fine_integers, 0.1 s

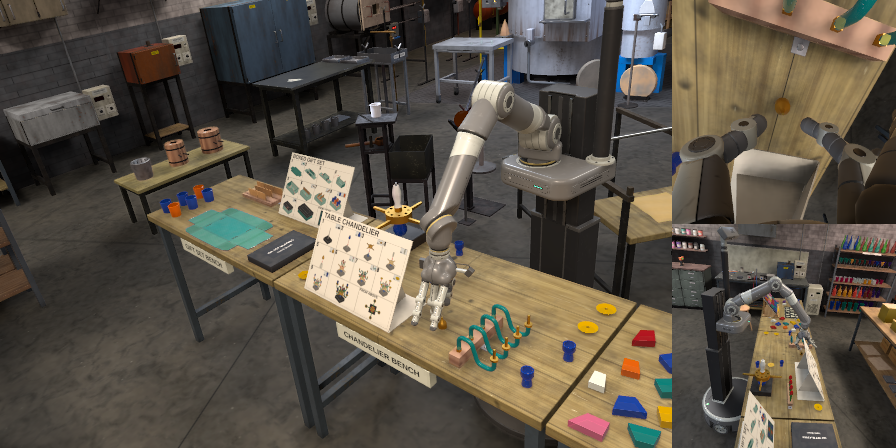R 656 154 948, 4 2 -100, 91 42 4, 42, tips 0 -34 176, 30 125 157, 0 31 178, -30 122 159. Base. Camera 1508 1206 1958, -40 -79 -46, -85 51 -14
65644,15447,94752,16814,26290,581,4181,0,-3368,17596,3034,12481,15656,0,3143,17811,-3034,12224,15923,0,0,0

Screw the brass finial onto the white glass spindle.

65603,15379,93237,16789,26259,653,4224,0,-3341,17614,3034,12486,15650,0,3194,17802,-3034,12481,15674,0,0,1
